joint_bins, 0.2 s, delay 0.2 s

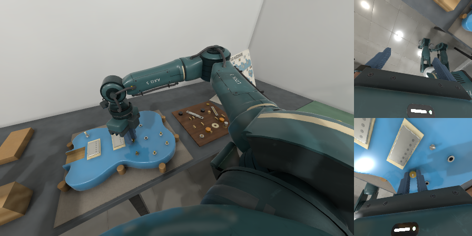R joints 104 39 -105 106 -81 81 -146, 440 -145 61, 0 1 -100, 52 -86 0, 18. L joints 19 137 7 107 142 -100 16, 279 369 339, 0 0 -100, 0 -100 0, 110. Torso joints 338. Base. Head -43 39. Camera 91 -59 419, 56 -53 -63, -69 -73 0

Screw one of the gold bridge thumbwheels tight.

132 127 123 128 130 125 218 0 128 128 128 128 128 128 128 255 128 128 128 128 128 128
